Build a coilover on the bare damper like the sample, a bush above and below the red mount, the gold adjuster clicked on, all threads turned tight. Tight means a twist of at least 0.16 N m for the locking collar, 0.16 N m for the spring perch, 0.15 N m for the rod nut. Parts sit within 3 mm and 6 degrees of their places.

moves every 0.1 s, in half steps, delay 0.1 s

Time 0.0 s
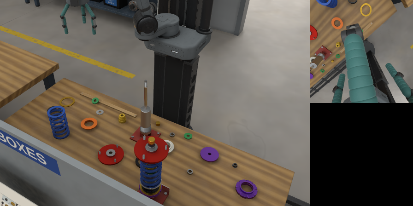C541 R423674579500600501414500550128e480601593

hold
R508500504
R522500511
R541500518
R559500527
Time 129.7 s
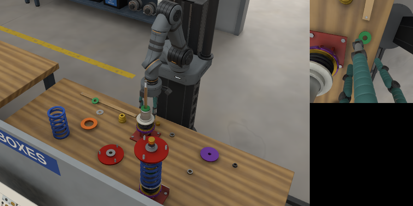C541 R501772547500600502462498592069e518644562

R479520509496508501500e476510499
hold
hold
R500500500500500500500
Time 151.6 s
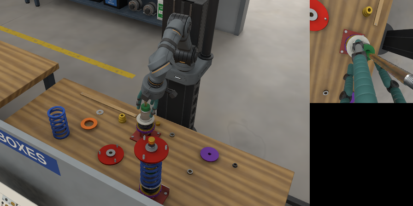C541 R500737516484595528455468583065e532650548

R519444466
R527438449502500499500
R521448444500500497500
R503468453499502498500
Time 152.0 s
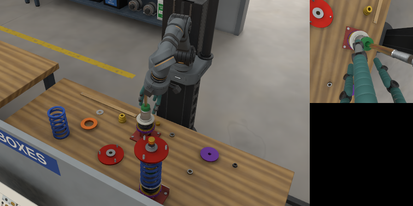C541 R504724507484595527454468583065e531651543

R474496469496504498500
R449522483493506495500
R425544497489510493500
R411556512488514495495e455510511
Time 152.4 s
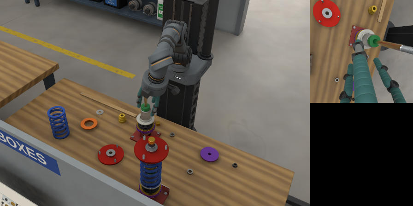C541 R497725501487596525457472586065e524654540

R412558529485516494500
R419556544485518494500
R425554560485520494500
R434552571485522497500
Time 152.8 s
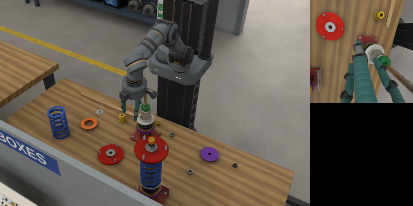C541 R479738509495598517467483593060e514654546

R447548580486522499500
R456546588486522499500
R463550590486522499500
R470556590489522499500
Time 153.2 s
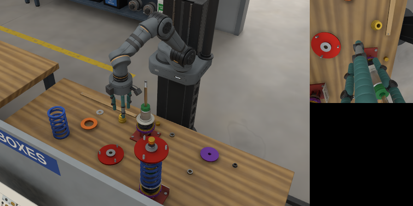C541 R468748526499600506482494598060e510651559

R484562587493522501500
R497562581496520501500
R505554566497514500500
R510542546500510500500
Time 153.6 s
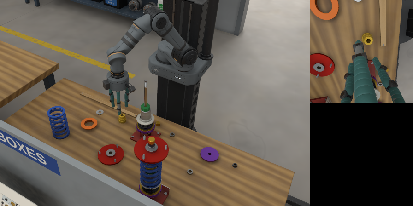C541 R466762545500600500498500600060e507652567

R506524523
hold
hold
hold
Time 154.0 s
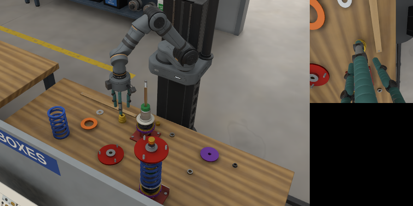C541 R467766549500600500501500600060e507652568

R500518500e497514500
R501538502
R501548502
R501548502
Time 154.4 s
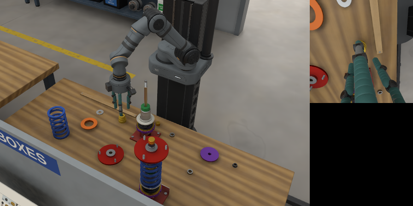C541 R467771549500600500501500600060e504657567

R500546500
R500542500498500501477
R500538500
R500534500
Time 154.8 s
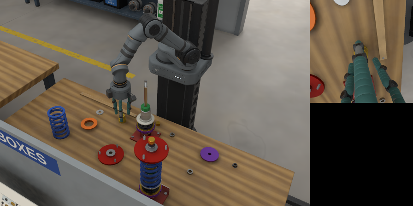C541 R467781549500600500501500600055e500662565

R500522500
hold
hold
R500482500
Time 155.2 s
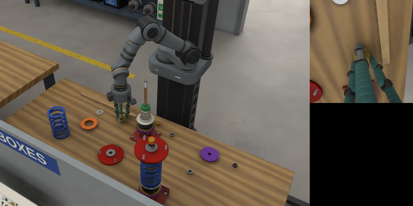C541 R467784549499600500501500600041e500663564

R504454499
R509422495
R515404493
R518396490
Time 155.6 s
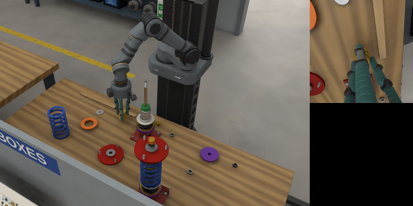C541 R468772548499600499501501600041e507654567

R518392487
R518392487
R519392489
R519392489
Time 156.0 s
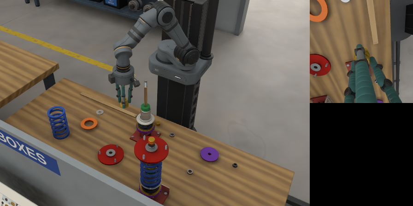C541 R472749546499600500501500600041e519644571

R518392487
R520392486
R521392485
R523392484
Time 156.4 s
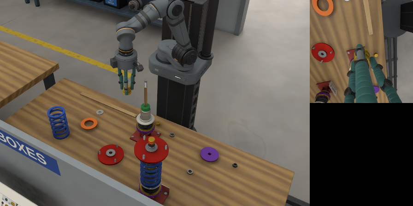C541 R476726543499600500501500600041e527640575

R525398480
R528404474e502502493
R533412468
R543428454
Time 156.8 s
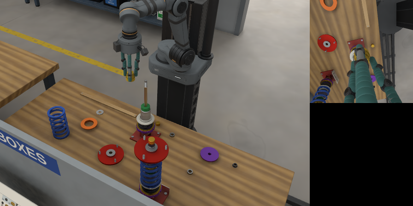C541 R481704539499600500501500600041e529639574

R546440443
R541456445500500497500
R531470453
R517484473
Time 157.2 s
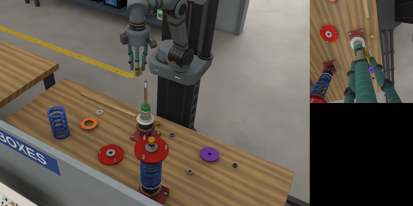C541 R490693528499600501501499600041e527640568

hold
R502498499
hold
hold
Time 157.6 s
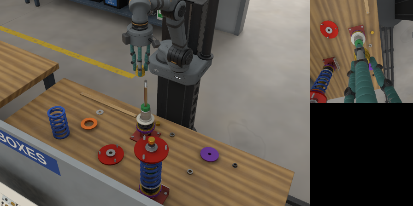C541 R491691526500600500501500600041e526640568

R515506487
R529510473
R531514472
R522514479
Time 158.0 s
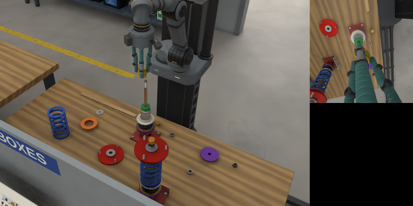C541 R495693522500600500501500600041e528641566

R511516491
R503520497
R500528500
R500536500
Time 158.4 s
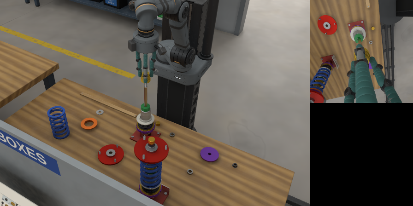C541 R497697520500600500501500600041e530641566

R500538500
R500534500
R498542501
R500554500
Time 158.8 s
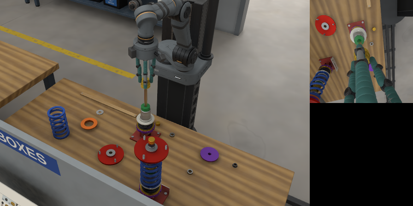C541 R498705520500600500501500600041e532641567

R500572500
R498584501
R497584500e506516495
R499576498
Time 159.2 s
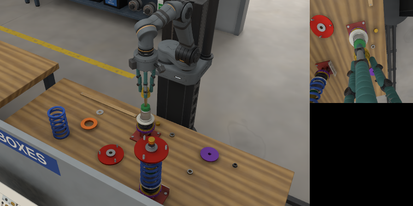C541 R498722520500600501501499600041e534644566

R498554501
R497536500
R500516500
R498504501
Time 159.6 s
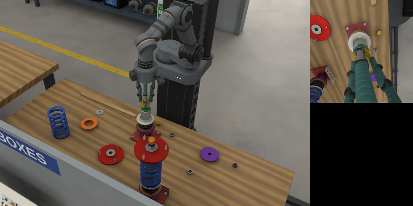C541 R498732520500600500501500600041e534645565

hold
hold
R500502500500500500515
hold
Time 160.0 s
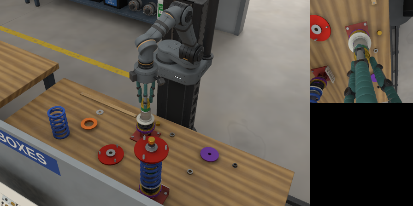C541 R498732520500600500501500600042e534645566

hold
R500500500
hold
hold
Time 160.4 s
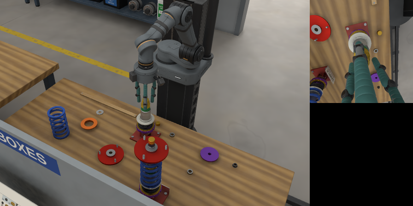C541 R497733520500600500501500600056e534645565

R500486500
R500462500
R500434500
R500410500
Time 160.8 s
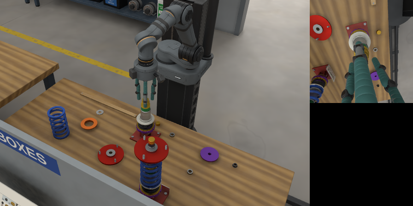C541 R497725520500600500501500600056e534644567

R500396500
R500392500
R500400500
R500416500
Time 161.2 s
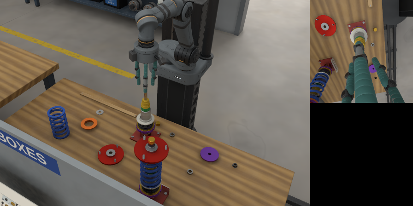C541 R497702520499600499501501600056e532641567

R493454504
R479500512
R465540524
R452566532
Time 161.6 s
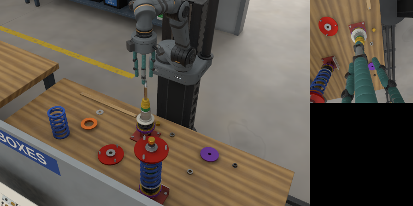C541 R493700523500600500501500600056e530641568

R444578539500500500503
R439582543
R439582543
R438580544e474516503
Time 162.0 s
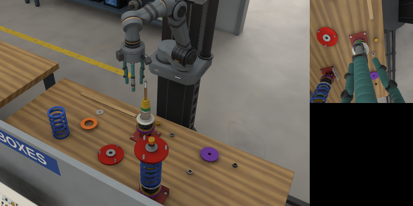C541 R481718532501600500501500600059e526641570

R436578548
R436574551
R434572552
R434574549
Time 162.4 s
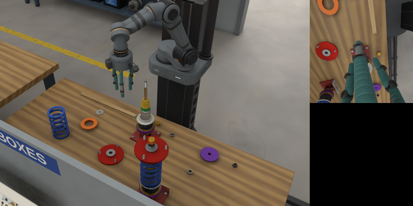C541 R467734542501600500501500600059e517645570

R434576549
R433576548
R433578548
R433576548
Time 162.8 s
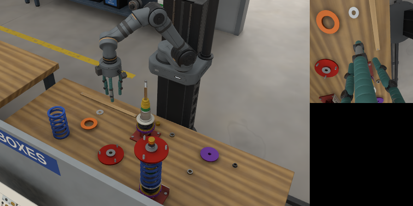C541 R454751553501600500501500600059e503651571

R432576546
R433574545
R441568539
R453554531
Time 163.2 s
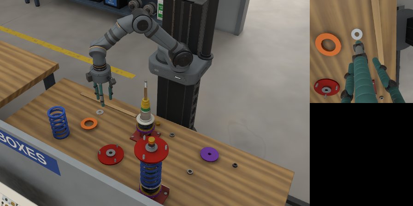C541 R440767562501600500501500600059e488660573

R470534520
R486514509
R496502501
R500498500501500502500e508506501
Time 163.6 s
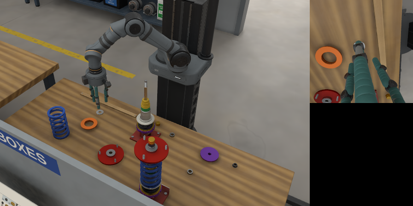C541 R436771565501600500501500600059e483663574

hold
hold
hold
R497520497
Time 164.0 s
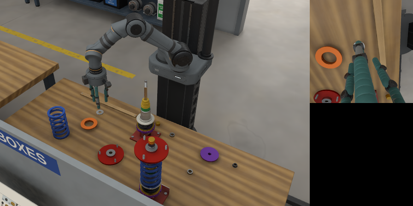C541 R436771565500600500501500600059e484664574

R497538497
R495552497
R494552499498500501477
R497548500
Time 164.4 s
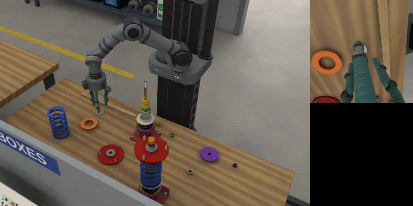C541 R435781564500600500500500600059e480669573

R500538500
R500522500501500502500
hold
hold
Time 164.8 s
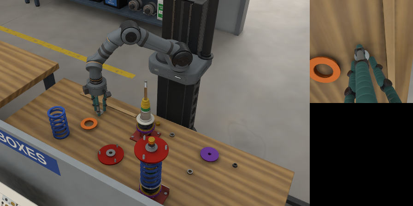C541 R435786564500600500501500600039e479673572

R502478499
R508452494
R523430484
R539418472
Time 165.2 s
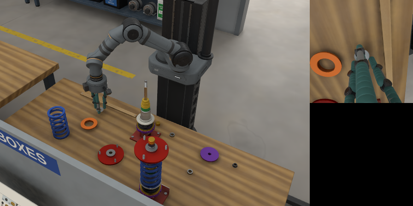C541 R437777563499600500501500600039e483666572

R549412465
R553412464
R553412464500500497500
R555412462
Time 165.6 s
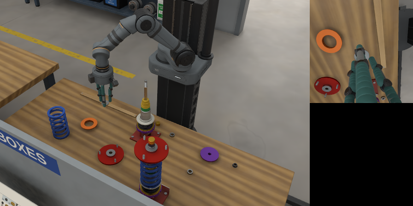C541 R448758555499600500501500600039e498654571

R555412462
R555412462e561470499
R556412461
R556414461
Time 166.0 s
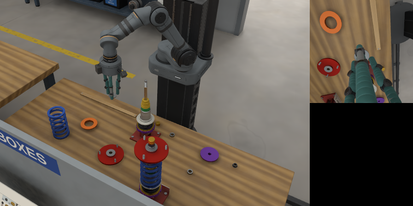C541 R460739547499600500501500600039e512647571

R558414460
R558416460
R559416461
R560416460
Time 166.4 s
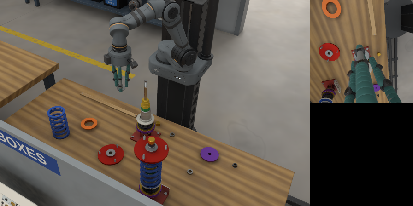C541 R472721539499600500501500600039e522642571

R559418459
R558418460500500497500
R558418460
R556424464
